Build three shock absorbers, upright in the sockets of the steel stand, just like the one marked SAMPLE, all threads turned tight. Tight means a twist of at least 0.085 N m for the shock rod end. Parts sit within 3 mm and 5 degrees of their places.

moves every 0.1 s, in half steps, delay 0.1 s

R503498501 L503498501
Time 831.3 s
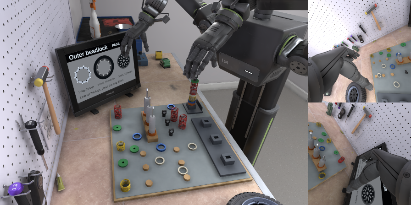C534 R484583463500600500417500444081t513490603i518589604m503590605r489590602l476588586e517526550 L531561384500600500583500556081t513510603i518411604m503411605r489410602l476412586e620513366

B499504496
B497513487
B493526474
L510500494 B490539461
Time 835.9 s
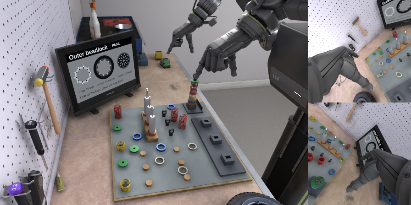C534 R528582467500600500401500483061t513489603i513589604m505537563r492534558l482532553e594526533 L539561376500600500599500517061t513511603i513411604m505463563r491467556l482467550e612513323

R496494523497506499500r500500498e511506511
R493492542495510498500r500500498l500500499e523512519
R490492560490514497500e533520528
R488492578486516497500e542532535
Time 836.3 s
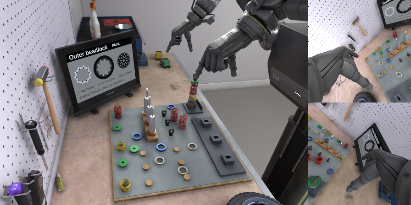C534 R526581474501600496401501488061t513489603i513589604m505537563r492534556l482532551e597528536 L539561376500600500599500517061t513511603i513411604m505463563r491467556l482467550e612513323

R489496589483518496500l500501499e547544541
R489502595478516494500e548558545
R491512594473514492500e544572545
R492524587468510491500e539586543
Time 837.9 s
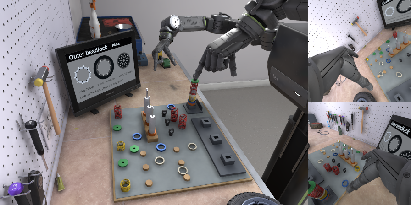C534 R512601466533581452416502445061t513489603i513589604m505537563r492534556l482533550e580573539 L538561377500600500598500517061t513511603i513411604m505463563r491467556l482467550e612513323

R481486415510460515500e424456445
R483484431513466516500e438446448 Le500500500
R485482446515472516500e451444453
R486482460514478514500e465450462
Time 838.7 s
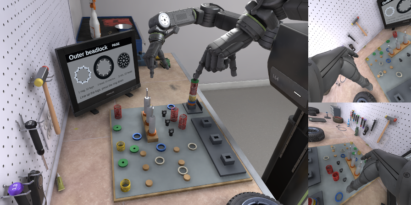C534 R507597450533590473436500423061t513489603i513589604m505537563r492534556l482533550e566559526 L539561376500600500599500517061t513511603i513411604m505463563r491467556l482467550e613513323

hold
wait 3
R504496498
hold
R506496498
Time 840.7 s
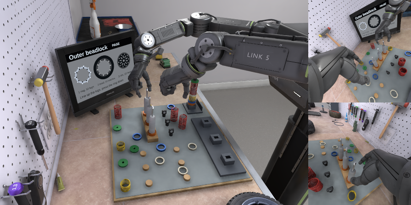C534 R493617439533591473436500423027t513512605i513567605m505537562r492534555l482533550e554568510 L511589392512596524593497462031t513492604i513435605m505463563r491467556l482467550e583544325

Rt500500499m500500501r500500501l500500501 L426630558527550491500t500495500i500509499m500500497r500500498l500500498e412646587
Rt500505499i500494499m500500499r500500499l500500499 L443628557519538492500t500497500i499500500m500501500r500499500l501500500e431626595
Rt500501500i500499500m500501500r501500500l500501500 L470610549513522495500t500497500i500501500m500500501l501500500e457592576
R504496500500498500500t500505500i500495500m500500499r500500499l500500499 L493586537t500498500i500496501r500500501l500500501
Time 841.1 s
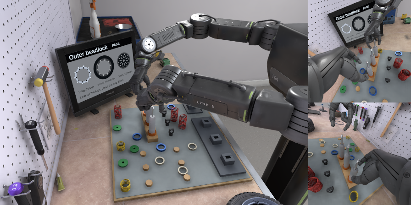C534 R493619438533591473436500423020t513516604i513561605m505537561r492534555l482533549e554568510 L499612403527591532578499437023t513486605i513439605m505464562r491466555l482467550e571565339

Rt500499501i500503501m500500501r500500501l500500501 L506552521
L507524508501500502500i500498500
hold
hold
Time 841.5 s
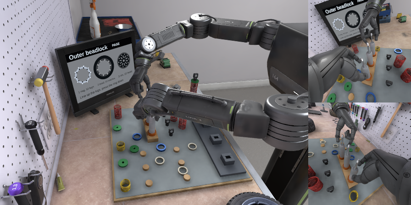C534 R494618438533591473437500423022t513516605i513563606m505537562r492534556l482533550e554568510 L499618406527591533577500436023t513485605i513437605m505463562r491467556l482467550e570569341

hold
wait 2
R504498498
L506496498
hold
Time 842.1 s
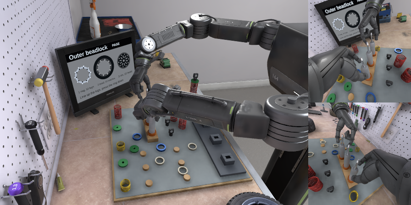C534 R494618438533591473437500423022t513515605i513563606m505537562r492534556l482533550e554568510 L499618406527591533577500436023t513485605i513437605m505463562r491467556l482467550e570569341

hold
hold
R506506498t500504500i500496500
R509516494t500506500i500494500
R510520494t500506500i500494500
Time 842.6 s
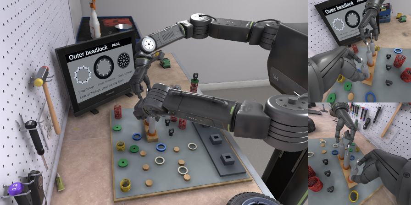C534 R494619438533591473437500423018t513518605i513560606m505537562r492534556l482533550e554568510 L500618406527591533577500436023t513485605i513437605m505463562r491467556l482467550e570569340

R510518494t500505500i500493500
Rt500505500i500493500
Rt500505500i500493500
Rt500502499i500496499
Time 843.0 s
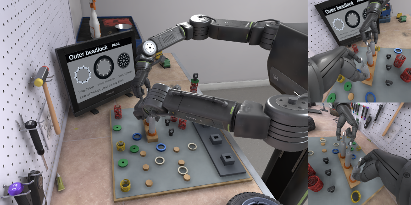C534 R495622438533591473437500423011t513522605i513555606m505537562r492534556l482533550e554570510 L499618406527591533577500436023t513485605i513437605m505463562r491467556l482467550e570569340

R504500498t500506498i501492497m500500499r500500498l501500499
Rt500508498i501491497m500500497l501500498
Rt500510498i501491498r500500497
Rm500500497l500500498
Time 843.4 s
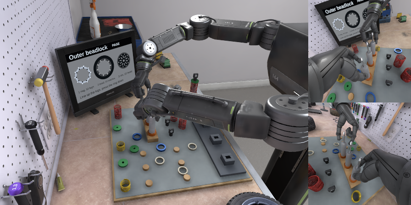C534 R495622437533591473437500423010t513523605i513554606m505537560r492534554l482533549e554570510 L499618406527591533577500436023t513485605i513437605m505463562r491467556l482467550e570569340

Rm500500497r500500498l500500498
R504488498t501513497i502487496r500500498 L504504500t500495500i500504500
R504470498t501514496i502485495m500500497r500500498l501500498 L506514504
R506448498t502516495i503483494r500500498 L507522508t500495500i500504500
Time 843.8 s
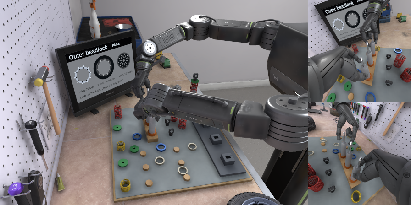C534 R495621437533591473437500423009t512523605i513554606m505537557r492533552l482533547e554569510 L500619406527591533577500436020t513483605i513438605m505463562r491467556l482467550e570570340

R510432494m500500498r500500498l500501498 L507522508t500495500i500504500
R530426484i503484495m500500498r500500498 L507516506i500504500
R557430466e511456517 Lt499496500i499504500
R588442451t501515496m500500498r500501498l500501498e516456524 Lt500496500i500504500
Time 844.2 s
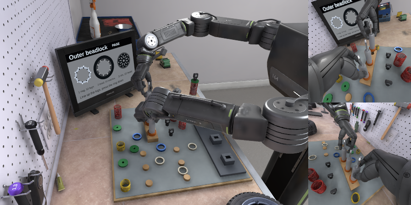C534 R497611436533591473436500423009t513524605i513553606m506537555r492533549l482534545e556564512 L500622407527591533577500436013t513478605i513443605m505463562r491467556l482467550e570571341

R613458437e518456523 Lt500495500i500505500
R627474429e516460517 Lt500497499i500503499
R631486425e509462505 Lt500493498i501508498m500500498r500499498l501500499
R633494424m500501499r500501499e506458498 Lt501488496i502512496m500500497r500500497l501500498
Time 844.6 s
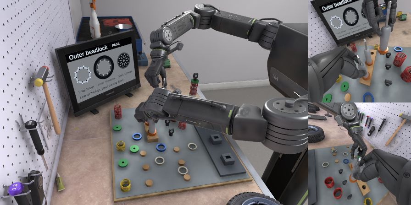C534 R514605426532591474436500423009t512523605i514553606m506537553r492534548l482535543e559556516 L500622407527591533577500436010t513477605i512444605m505463562r491467556l482467550e570571341

R633502424 Lt501487496i502513496
R633508424 Lt501486496i502514496m500500497r500500498l501500498
R633514424 Li502513496m500500497r500500498l501500498
R630520426 Lr500500498
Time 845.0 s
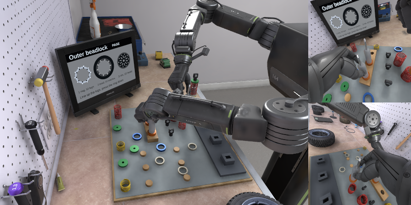C534 R535605414532591474436500423010t512523605i514553606m506538552r492535547l482535543e558549513 L500622407527591533577500436009t513476604i513446605m505463559r492466553l483467548e570572341

R627526429 Lm500500497r500500498l500500498
R610530440
R582532456t503516495r499501500 Lm500500498r500500498l500500498
R550526473497500499500 Lm500500498r500500498
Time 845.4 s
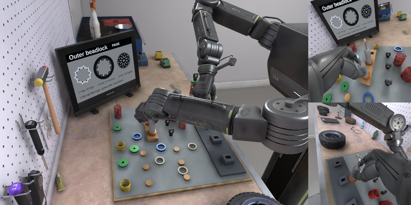C534 R554610403532591474437500423010t512523605i514553606m506538552r492535547l482535543e554547503 L500622407527591533577500436009t513476604i513446605m506463556r492467551l482467546e570572341

R525516488
hold
L504498500m500499498r500499499l500499499
hold
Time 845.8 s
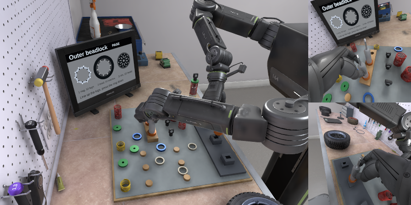C534 R559613401533591473437500423010t514524605i514553606m506538552r491536547l482535543e553550502 L500622407527591533577500436009t513476604i513446605m506463554r492467549l482467544e570571341

hold
hold
R498502501 Lr500499499l500499499
R497504503
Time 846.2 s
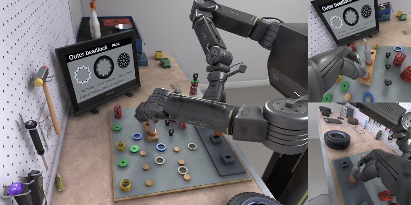C534 R558613401533591473437500423010t514524605i514553606m506538552r491536547l482535543e553550502 L500622407527591533577500436010t513476604i513446605m506462552r492465548l482466543e570571341

R497504503
hold
R500502500e500494494 Lr499499499
R502506499
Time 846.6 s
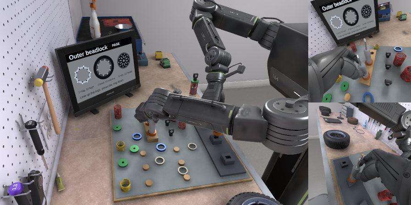C534 R558613401533590473437500423010t514524605i514553606m506538552r491536547l482535543e553550502 L500622407527591533577500436010t513476604i513446605m506462552r492465547l482465543e570571341

R502508499
R503510501
R503508501
R503506501
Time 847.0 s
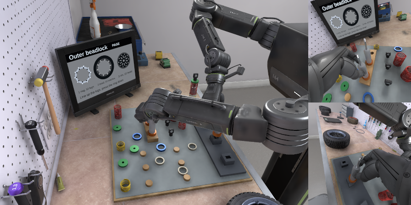C534 R558615401533590473437500423010t514524605i514553606m506538552r491536547l482535543e553550502 L500622407527591533577500436010t513476604i513446605m506462552r491464547l482465543e570571341

hold
R502504499
hold
R504506498
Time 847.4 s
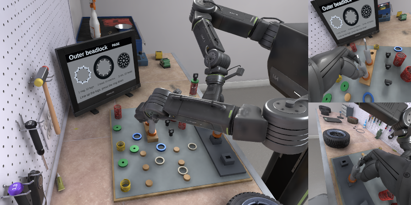C534 R558616401533590473437500423010t514524605i514553606m506538552r491536547l482535543e552551502 L500622407527591533577500436010t513476604i513446605m506462552r491464547l482465543e570571341

R504508500
R504510500
R503512501
R503512501
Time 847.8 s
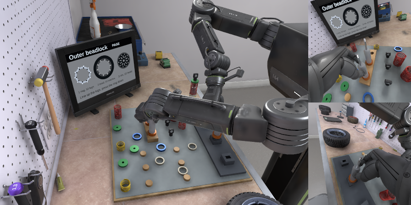C534 R558618401533591473437500423010t514524605i514553606m506538552r491536547l482535543e552553502 L500622407527591533577500436010t513476604i513446605m506462552r491464547l482465543e570571341

hold
Rt501515496
R502500499
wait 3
Rt500508498i500492498 L503476501
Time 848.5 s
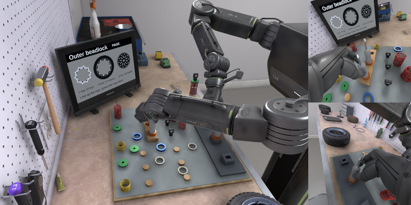C534 R558619401533590473437500423010t514523605i514553606m506538552r491536547l482535543e552554502 L500622407527591533577500436010t513476604i513446605m506462552r491464547l482465543e570571341

Rt500501500i500501500 L504456500
R504500498500498500500t500499500 L515446494
R503496501t500498500i500501500 L531452485
R494474507t500498500i500501500 L565464469
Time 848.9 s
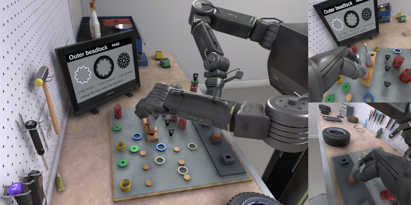C534 R558619401533590473437500422012t513522605i513555606m506538552r491536547l482535543e552553502 L501617407527591533577500436010t513476604i513446605m506462552r491464547l482465543e571568338

R481448516t500497500i500502500 L596474455
R454422530502498499500t500493499i500509499m500499504r500500502l500500502 L623482441
R426408541500496500500m500498506r500499503l500499503 L640486435
R397410548500492500500m500499507r500498506l500498505e529460529 L645490432e600466395
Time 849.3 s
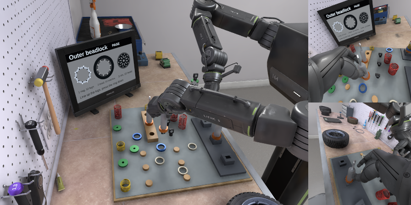C534 R551609405534591474438501422021t513516604i513562606m506537556r491535549l482535544e556544506 L519612398526591533577501437010t513476604i513446605m506462552r491464547l482465543e582563321

R375426553498490501500t499499500m500500505e514528544 L647492432e607470403
R360448555500486500500i499500500m500500504r500500503l500500502e497560529 L645494432e615478410
R353470558500486500500r500500502l501500501e485574510 L645498432e622494418
R349490555500486500500l501500501e477564486 L642500434
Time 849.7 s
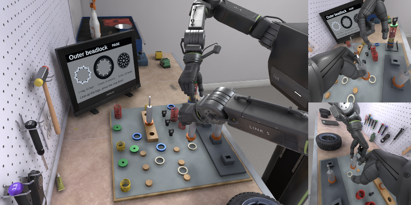C534 R532599413535591476442501419023t513515604i513564605m506536561r491534553l481533548e557549511 L539611388526591533578501437010t513476604i513446605m506462552r491464547l482465543e601559306

R351506552498486501500m500500501r500500502e467560462 L636500436
R355528546499488503500l500500501e462562444 L612504450
R362550543501490502500l500500501e460564428 L583510464
R390576532501492502500e467566429 L546508481
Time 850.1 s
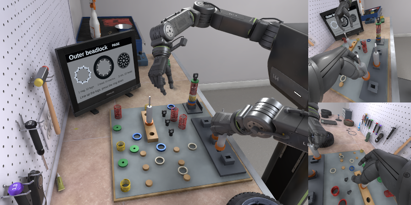C534 R508600421537590478448500414023t512515604i512564605m506536562r491534555l482533549e552559504 L560612378526591533578501437010t513476604i513446605m506462552r491464547l482465543e620561297

R421592519e474562437 L522506491
R463592504e485550458
R494580496
R510552494
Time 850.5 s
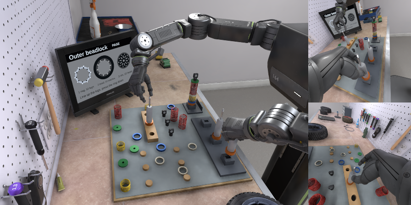C534 R495615424538590479451500413023t512515604i512564605m506536562r491534555l482533550e549567497 L563613376527591533577500436010t513476604i513446605m506462552r491464547l482465543e623562296

R511526495501500502500
hold
Lt502486496
hold
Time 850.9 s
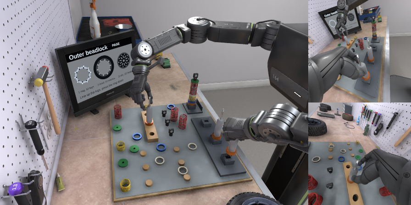C534 R496619423537591479451500413023t512515604i512564605m506536562r491534555l482533550e549569497 L564613376527591533577500436010t513476604i513446605m506462552r491464547l482465543e623562296

hold
hold
hold
R503498503 L502498504
hold
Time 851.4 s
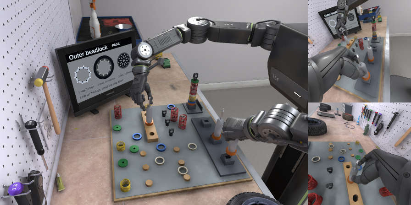C534 R496619423537591479451500413023t512515604i512564605m506536562r491534555l482533550e549569497 L564613376527591533577500436010t513476604i513446605m506462552r491464547l482465543e623562296

L502500504
hold
hold
hold
hold
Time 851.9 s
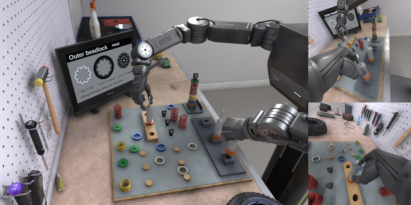C534 R496619423537591479451500413023t512515604i512564605m506536562r491534555l482533550e549569497 L563613377527591533577500436010t513476604i513446605m506462552r491464547l482465543e622562296

L500500500
hold
L497500499
L500500500
L501502502
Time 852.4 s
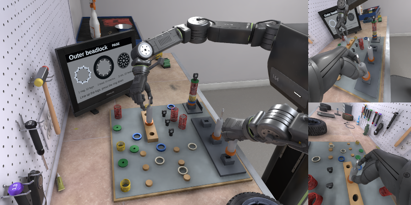C534 R496619423537591479451500413023t512515604i512564605m506536562r491534555l482533550e549569497 L563613376527591533577500436010t513476604i513446605m506462552r491464547l482465543e622562296

L503506501
L503508501
L503508501
L503506501
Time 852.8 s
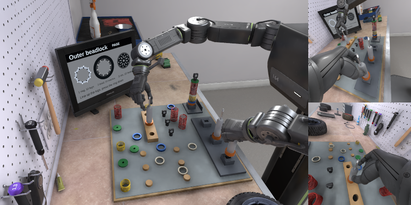C534 R496619423537591479451500413023t512515604i512564605m506536562r491534555l482533550e549569497 L563615376527591533577500436010t513476604i513446605m506462552r491464547l482465543e622563296

L503506501
L501504502
L501504502
L501504502
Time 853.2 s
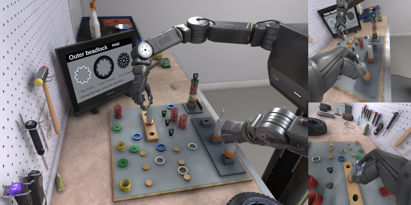C534 R496619423537591479451500413023t512515604i512564605m506536562r491534555l482533550e549569497 L563616376527591533577500436010t513476604i513446605m506462552r491464547l482465543e622563296

L503504501
L503506501
L503508501
L503512501
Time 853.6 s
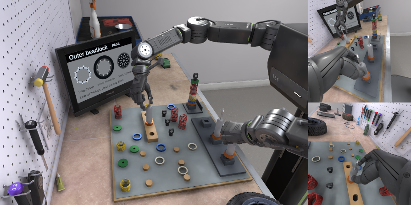C534 R496619423537591479451500413023t512515604i512564605m506536562r491534555l482533550e549569497 L563617376527591533577500436010t513476604i513446605m506462552r491464547l482465543e622563296

L503512501
L503510501
hold
hold
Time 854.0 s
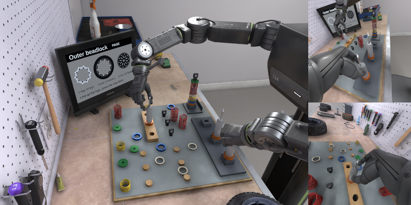C534 R496619423537591479451500413023t512515604i512564605m506536562r491534555l482533550e549569497 L563619376527590533577500436010t513476604i513446605m506462552r491464547l482465543e621564296

hold
R507506501t500503500i500497500 Lt501490497i502510497
R509514501t500505500i500495500 Lt500497499i500503499
R511518500i500495500 L501498502500498500500t500501500i500499500
R511518500t500504500i500495500 L500494500t500501500i500499500
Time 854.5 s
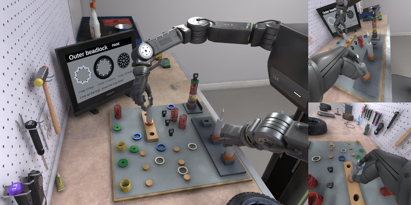C534 R497620423537591479451500413017t513519604i512560605m506536562r491534555l482533550e549570497 L563619376527591533577500436011t513477604i513444605m506462552r491464547l482465543e621564296

Rt500504500i500495500 L495476493t500502500i500498500
Rt500504500i500495500 L488458487t500502500i500498500
Rt500504500i501494500 L468458491499496503500t500506500i500495500m500500502r500501501l500500501
Rt500504500 L447474502495494504500t500511500i500489500m500501505r500502503l501502502
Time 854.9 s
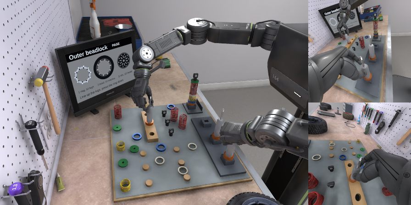C534 R497622423537591479451500413011t513522605i512555606m506536562r491534555l482533550e549571498 L561614375526591533578500437015t513480605i513442605m506462553r491465547l482465543e622563296

Rt500502499i500496499 L414500522489486509500t500512500i500488500r500501505l500501503e421472528
Rt501507498i501492497m500500498r500500498l501500498 L386524538482480514500t500509500m500500505l501502504
R501500502m500500497 L369542549475472519500m500500505r500500502l500501505
Rt501509498i501492498r500500498 L363552556470468521500m500500505r500499503
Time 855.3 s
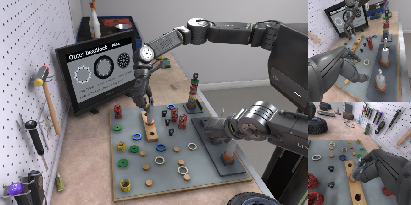C534 R497622423537591479451500413010t513522604i513553605m506536561r491534554l482533548e549571498 L544616379519594527584499445032t513491605i513430605m506463559r491466552l482467547e607559302

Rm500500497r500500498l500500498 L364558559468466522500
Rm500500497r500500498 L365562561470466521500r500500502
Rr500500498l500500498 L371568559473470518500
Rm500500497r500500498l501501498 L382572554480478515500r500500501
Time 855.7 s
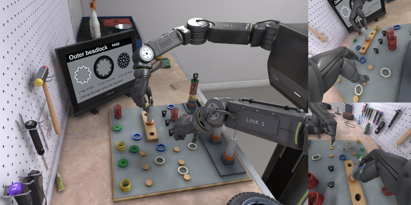C534 R497622423537591479451500413010t513523604i513554605m506536557r491534552l482533546e549571498 L521627388506599513592500461033t513492605i513430605m506463562r491466554l482468549e586558318

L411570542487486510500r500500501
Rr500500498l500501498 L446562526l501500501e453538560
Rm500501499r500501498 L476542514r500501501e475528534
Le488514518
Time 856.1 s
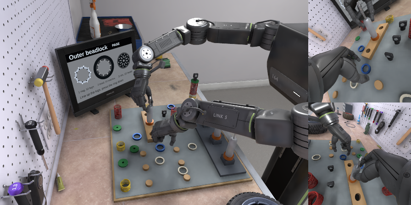C534 R497622423537591479451500413010t513523604i513554605m506537555r492534549l482534544e549570498 L509637393502600507594501466033t513492605i513430605m506463562r491466555l482468550e576564329

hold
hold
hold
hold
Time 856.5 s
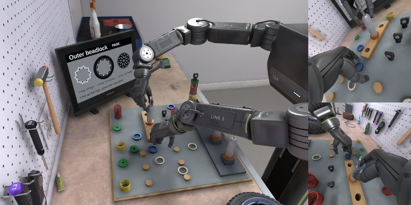C534 R497622423537591479451500413010t513523604i513554605m506537555r492535549l482534544e549571498 L509638393501600507594501467033t513492605i513430605m506463562r491466556l482468550e576565329

R504478498t501512497i502488496m500500499r500501499 L481488490500516500500
R504458500t501514496i502486495l500501499 L463480483500530500500
R511442500 L456488481501532502500
R524440501m500500499r500501499 L464506486501524502500
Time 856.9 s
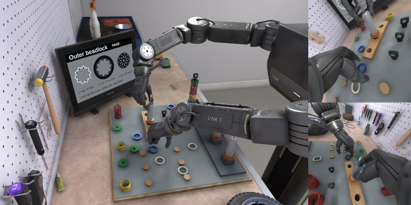C534 R498617423537591479451500413010t513523604i513553605m506537554r492536548l482535543e550568499 L504636391502600507590501456033t513492605i513430605m506463562r491466556l482468550e575564331

R555442502t501514496i502487496e517458541 L480514493
R587446501 L492510497
R616450505
R635458503
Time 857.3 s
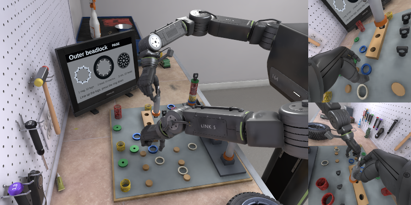C534 R511608423536591479451500413009t513523604i513553605m506537553r492536547l482535543e553561508 L501638390502600507587501451033t513492605i513430605m506463562r491466556l482468550e574566332

R644466504e543464569
R648474503e545464564
R649486504e545468557
R649498504e541476548
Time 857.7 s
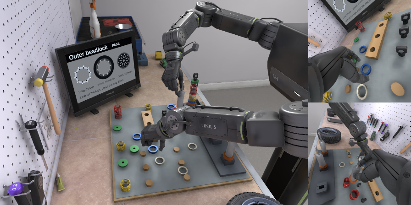C534 R534604424536591479450500413009t513523604i513553605m506537553r492536547l482535543e561555519 L501638391502600507587502451033t513492605i513430605m506463562r491466556l482468550e574566332

R638516505
R620532503
R585544502
R552546500499498498500
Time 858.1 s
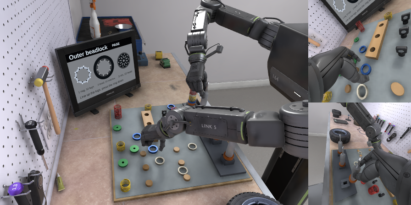C534 R552609425536591479451500413009t513523604i513553605m506537553r492536547l482535543e566554525 L501638391502600507587502451033t513492605i513430605m506463562r491466556l482468550e574566332

R525534498
hold
R506506498
hold
